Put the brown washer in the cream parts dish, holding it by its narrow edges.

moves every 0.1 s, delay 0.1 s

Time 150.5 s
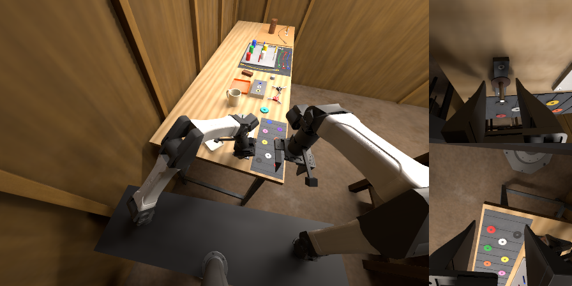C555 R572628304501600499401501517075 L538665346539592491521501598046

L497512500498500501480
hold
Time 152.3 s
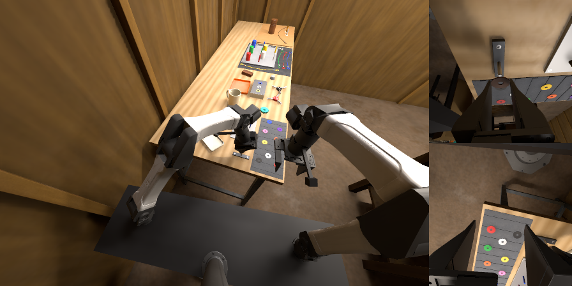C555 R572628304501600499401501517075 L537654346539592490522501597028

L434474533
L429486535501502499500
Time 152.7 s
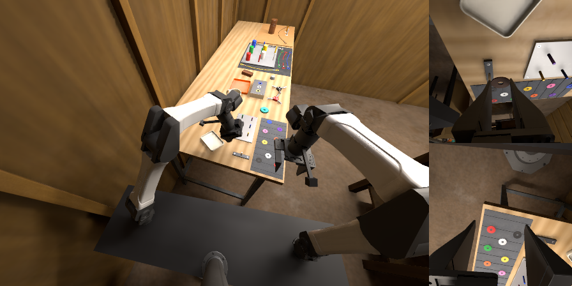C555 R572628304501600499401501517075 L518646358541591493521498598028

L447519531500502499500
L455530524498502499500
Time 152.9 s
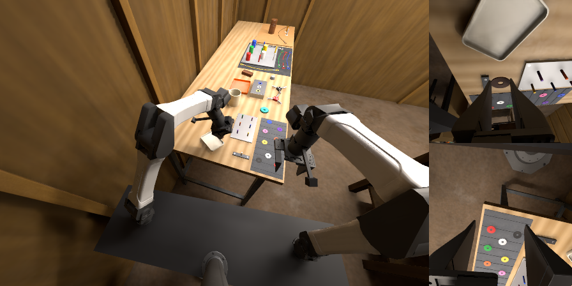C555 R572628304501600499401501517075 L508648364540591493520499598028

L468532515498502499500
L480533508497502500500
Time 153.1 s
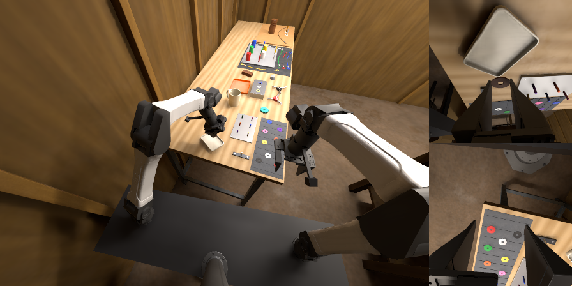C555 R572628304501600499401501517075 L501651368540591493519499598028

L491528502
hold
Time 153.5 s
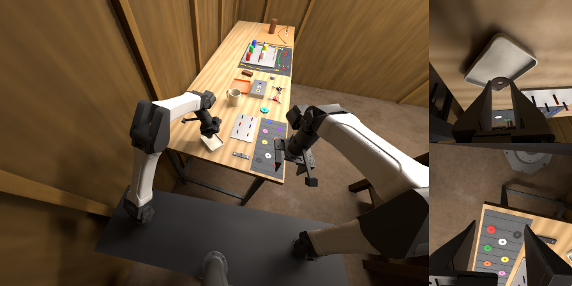C555 R572628304501600499401501517075 L497656369539592492519501598028

L504514498
L506517498499500499500
L507523497
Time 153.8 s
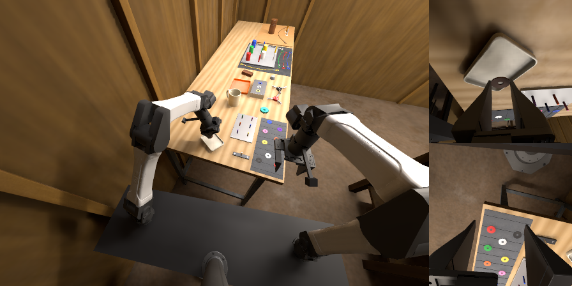C555 R572628304501600499401501517075 L497656369539592492519500598028

L507528496
L506531495
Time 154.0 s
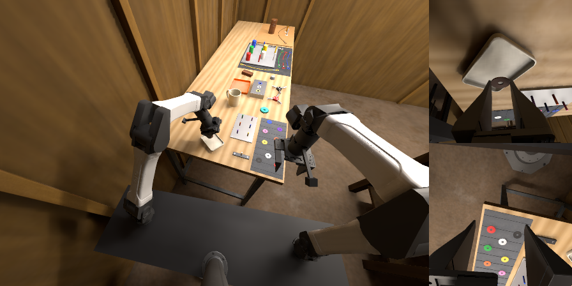C555 R572628304501600499401501517075 L497657370540592493520500598028

L505532495497500501500
L504530495
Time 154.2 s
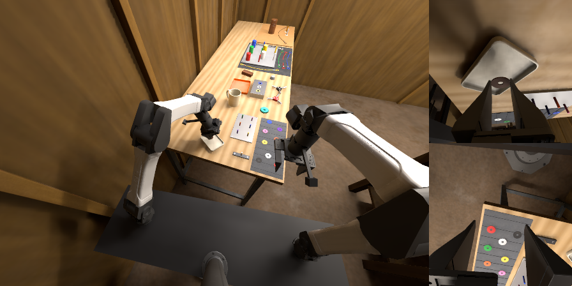C555 R572628304501600499401501517075 L498659369540591493519500598028

L503527495
L502523494
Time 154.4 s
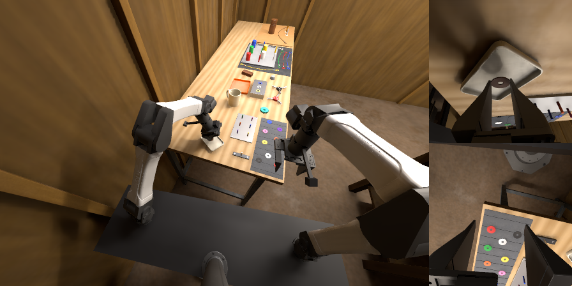C555 R572628304501600499401501517075 L498663369539592492519501598028

L502520494497500501500
hold
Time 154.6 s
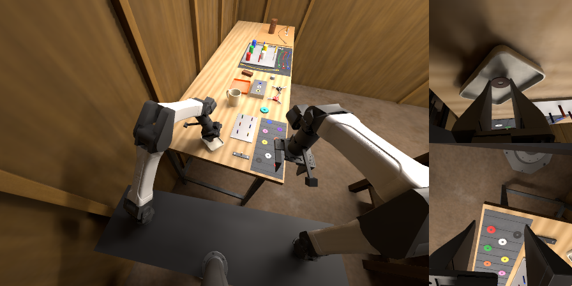C555 R572628304501600499401501517075 L498665369539592492519501598028

hold
L503514496498500500510
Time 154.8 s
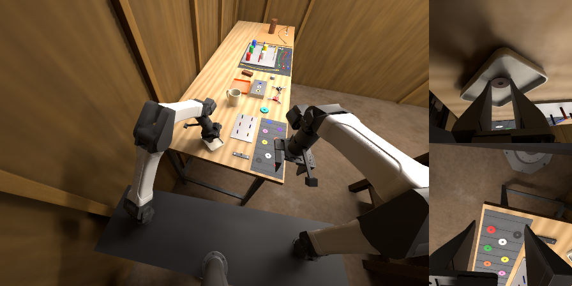C555 R572628304501600499401501517075 L498666368539592491519501598028

L503513496498500500506
hold
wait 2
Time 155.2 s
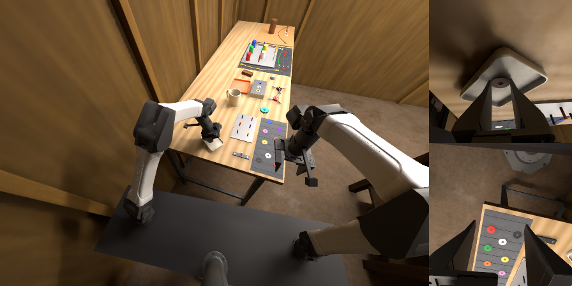C555 R572628304501600499401501517075 L498666369539592491519501598028

L502514494497500501500
L502510494
L502492492
L501471490498500500500
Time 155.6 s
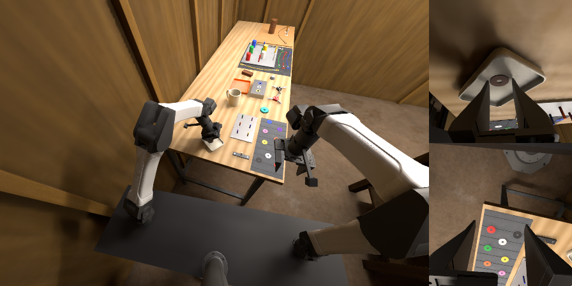C555 R572628304501600499401501517075 L498666369539592492519500598034

L499456488
L498443489
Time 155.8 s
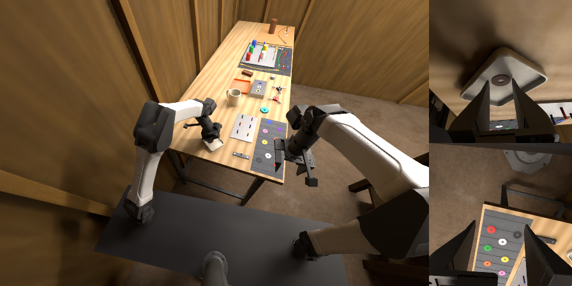C555 R572628304501600499401501517075 L498665368538592490519503598034

L497432492503500498500
L494429491
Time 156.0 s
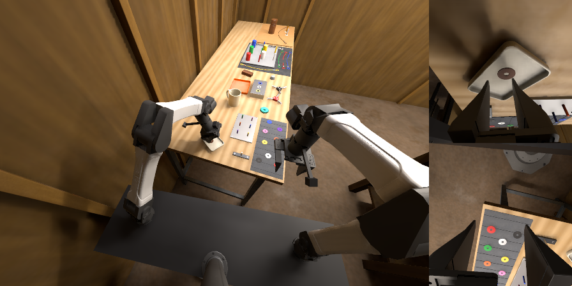C555 R572628304501600499401501517075 L497660366538592489519504598034

L488439484
L483452478500501500500
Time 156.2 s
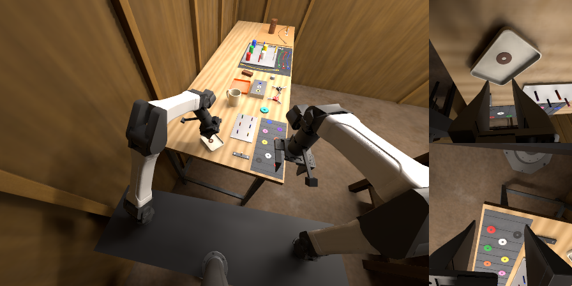C555 R572628304501600499401501517075 L497653366539592491519501598034

L484466477
L486478478498501500500
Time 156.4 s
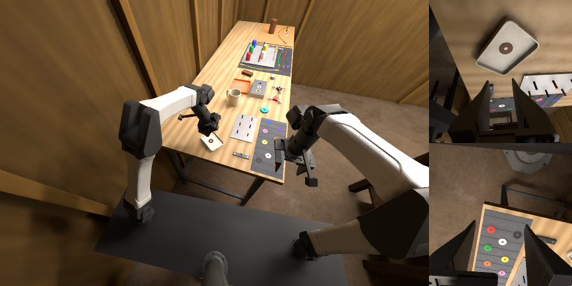C555 R572628304501600499401501517075 L495643364540591493519499598034

L489488482
hold
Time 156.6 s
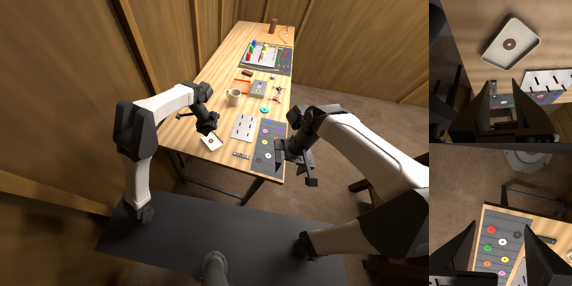C555 R572628304501600499401501517075 L494641362540591493519499598034

L495495493
hold
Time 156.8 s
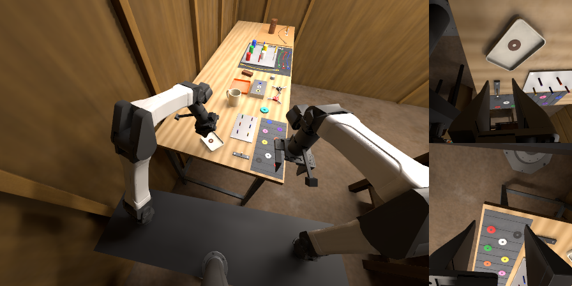C555 R572628304501600499401501517075 L492640360539592491519501598034

hold
hold
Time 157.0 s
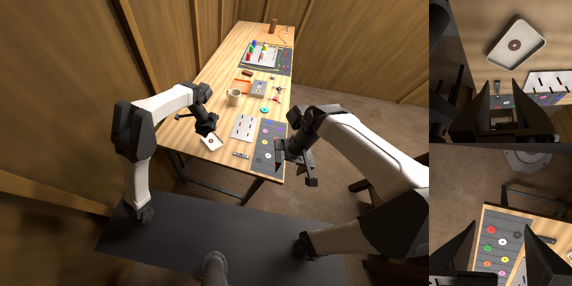C555 R572628304501600499401501517075 L492640360539592491519501598034

hold
hold
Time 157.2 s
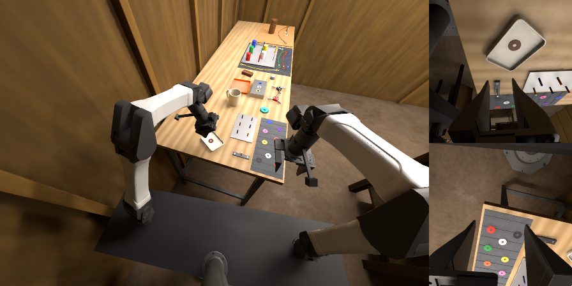C555 R572628304501600499401501517075 L492640360539592491519501598034

hold
hold
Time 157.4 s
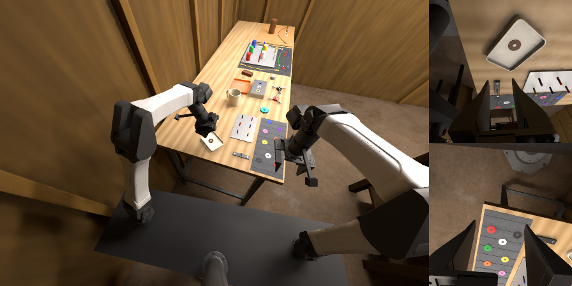C555 R572628304501600499401501517075 L492640360539592491519501598034

hold
hold
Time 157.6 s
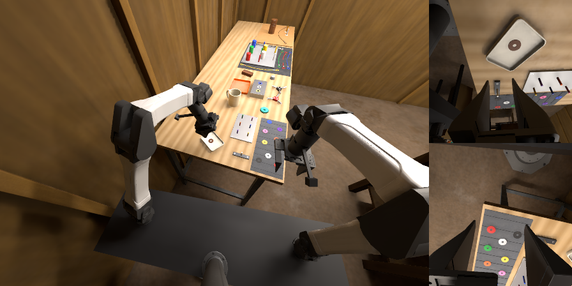C555 R572628304501600499401501517075 L492640360539592491519501598034

done
